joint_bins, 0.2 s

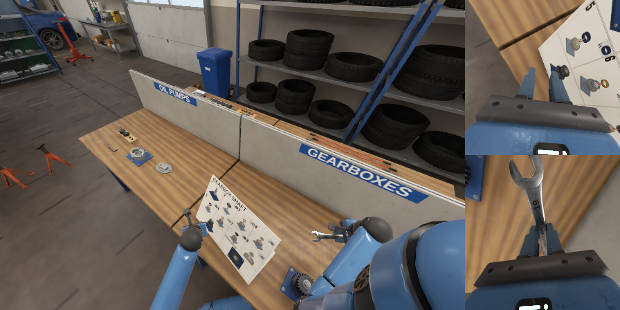R joints 59 -4 118 10 -103 47, 300 -501 190, 23 -4 -97, 95 -20 24, 19. L joints -26 -12 108 -17 -66 -148, 466 95 138, 57 4 -82, 6 -100 0, 30. Torso joints 839. Base. Camera 115 -23 947, 69 -11 -71, -16 -99 -1

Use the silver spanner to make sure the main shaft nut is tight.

131 126 130 130 128 126 0 127 126 130 128 128 129 80 128 139 115 136
